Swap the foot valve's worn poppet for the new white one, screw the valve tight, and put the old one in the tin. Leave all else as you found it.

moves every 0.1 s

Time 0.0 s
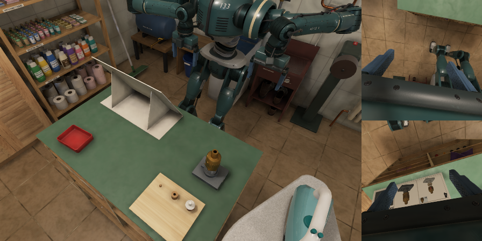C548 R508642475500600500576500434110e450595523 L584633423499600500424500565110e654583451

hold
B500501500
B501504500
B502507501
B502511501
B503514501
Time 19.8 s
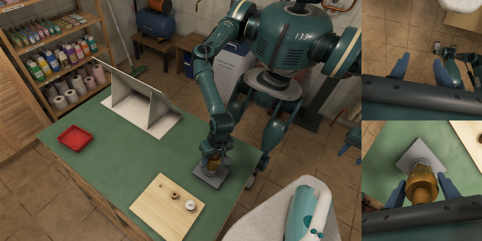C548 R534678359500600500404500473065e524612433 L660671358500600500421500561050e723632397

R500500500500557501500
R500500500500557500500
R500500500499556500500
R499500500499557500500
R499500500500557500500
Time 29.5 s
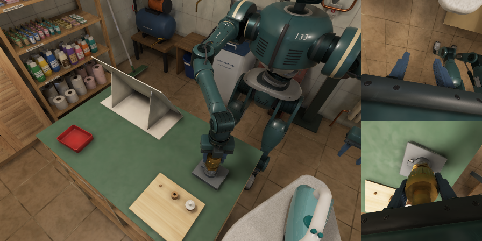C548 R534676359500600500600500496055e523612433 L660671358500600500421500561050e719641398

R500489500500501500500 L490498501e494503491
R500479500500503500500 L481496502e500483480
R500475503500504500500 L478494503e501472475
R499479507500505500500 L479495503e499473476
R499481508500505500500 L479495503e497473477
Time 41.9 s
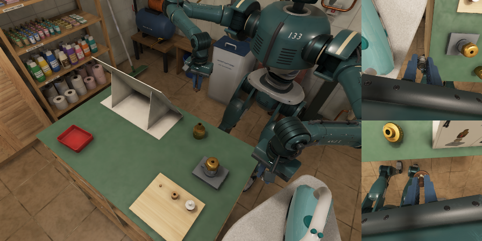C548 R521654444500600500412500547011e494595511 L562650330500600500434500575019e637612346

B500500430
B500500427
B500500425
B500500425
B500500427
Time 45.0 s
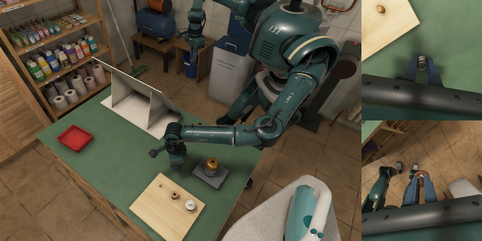C548 R520654498500600500449500586011e534595572 L496698366500600500482500598019e570630358

L500500500
L500502500
L500505500
L500506500
L500505500
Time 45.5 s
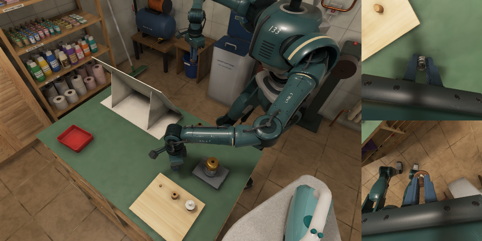C548 R520654498500600500449500586011e534595572 L496700366500600500482500598019e570631359

L500504500
L500500500
hold
hold
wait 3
L499500500500500500515
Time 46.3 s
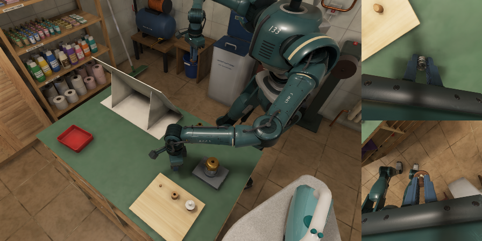C548 R520654498500600500449500586011e534595572 L496700366500600500482500598019e570631359

L499500500500500500513
hold
hold
L500497500
L500488500
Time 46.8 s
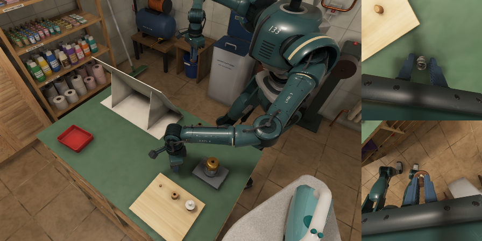C548 R520654498500600500449500586011e534595572 L496699366500600500482500598032e570631359

L501476499500500500504
L502462496
L504456488500499500504
L511468470
L517485452500500500503
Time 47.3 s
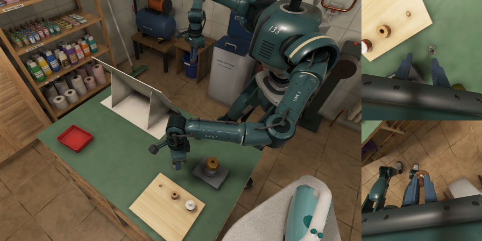C548 R520655498500600500449500586011e534595572 L500681357499600499481500598042e574624353

L520497444
L520502444e516493488
L519503447500500499500
L517502452500500500503
L513502464500500500500
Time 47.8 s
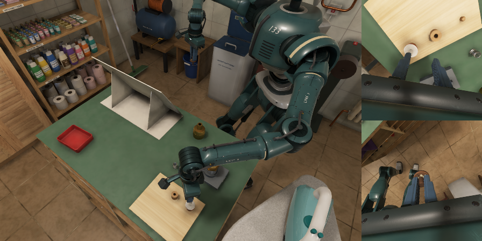C548 R520654498500600500449500586011e534595572 L510682328499600500481500598045e582621347

L509502476
L503501489
hold
L500500500
hold
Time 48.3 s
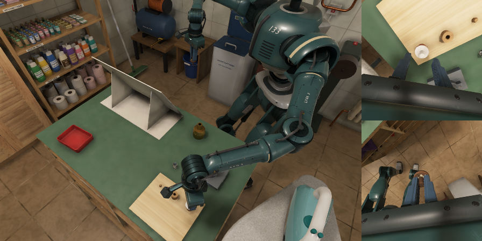C548 R520654498500600500449500586011e534595572 L511682324499600500482500598045e583621347

L500501500500500500495
L499506500
L498512501500500500489
L499515500
L500515500500500500495
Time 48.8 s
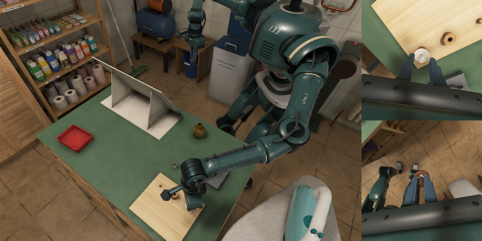C548 R520654498500600500449500586011e534595572 L511688323499600500481500598027e582623348

L500512500
L500509500
hold
hold
L500500500500500500483
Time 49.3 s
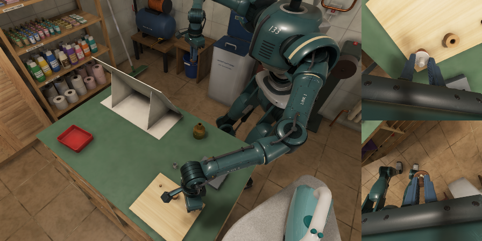C548 R520654498500600500449500586011e534595572 L511691324499600500482500598022e581625348

hold
hold
hold
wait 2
L499490500
L499479500
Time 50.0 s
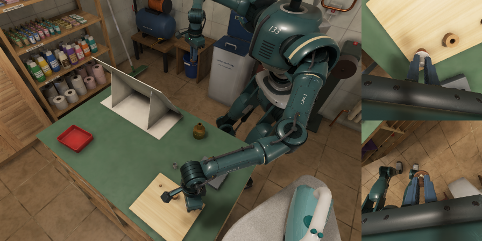C548 R520655498500600500449500586011e534595572 L510689324499600500482500598011e581624348

L500466500
L501457501
L505452508e512481491
L510454518e517481489
L519470532
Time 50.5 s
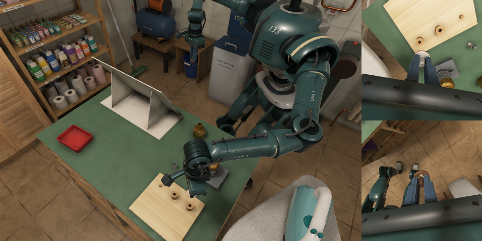C548 R520654498500600500449500586011e534595572 L513666327499600500482500598011e587615344

L526487544
L529496549
L530500550
L528503547
L524506541
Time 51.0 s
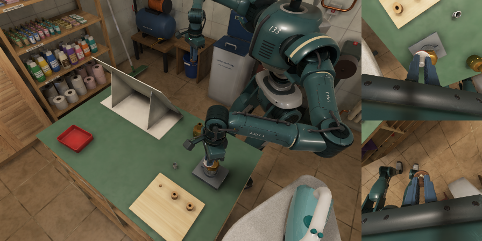C548 R520654498500600500449500586011e534595572 L528663352499600499482501598011e602614339

L516512526
L507516512
L502511504
L500504501
L500501500
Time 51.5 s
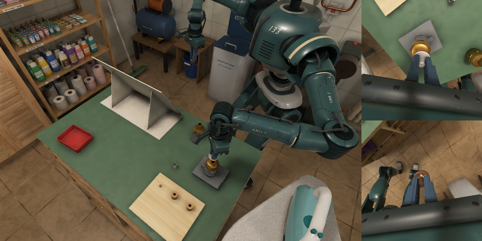C548 R520654498500600500449500586011e534595572 L533668360500600499482501598011e605615338

hold
hold
L501502499
L502504499
L502505499
L501505499
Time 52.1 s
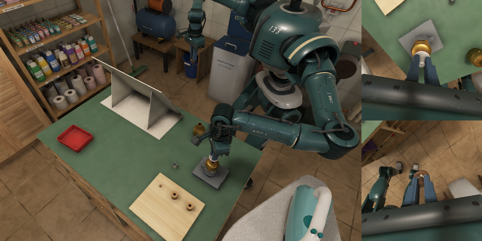C548 R520654498500600500449500586011e534595572 L533669359500600500482500598011e605615338

L500505500
L500506500
L500506500
L500506500
L500506500
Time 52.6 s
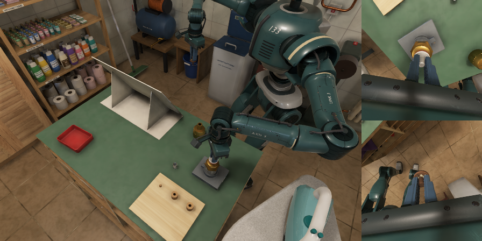C548 R520654498500600500449500586011e534595572 L533673359500600500482500598011e605616338

L500506501
L500505501
L500503500
hold
hold
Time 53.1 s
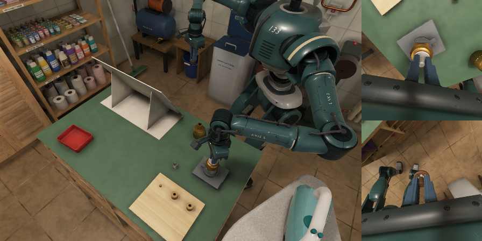C548 R520654498500600500449500586011e534595572 L533675359500600500482500598011e605616338

L501500500500500500517
hold
hold
L500500500
hold
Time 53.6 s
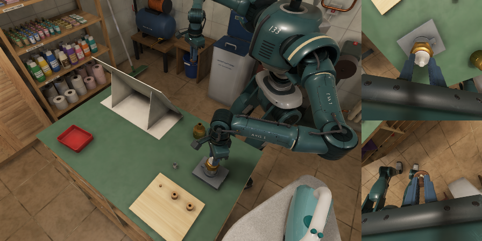C548 R520654498500600500449500586011e534595572 L533675359500600500482500598028e606616338

L499492500
L499482500500500500504
L490474502
L478471504e476496504
L462480506e461499509
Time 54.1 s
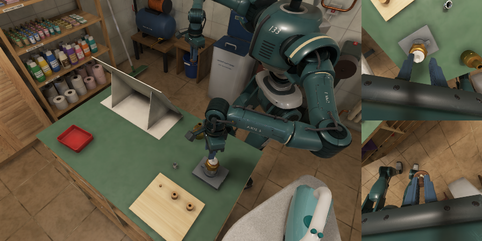C548 R520654498500600500449500586011e534595572 L526663360499600500482500598032e601615339

L450493509500500500506
L445504510
L446511510500500500503
L456526508
L468541506499500501503
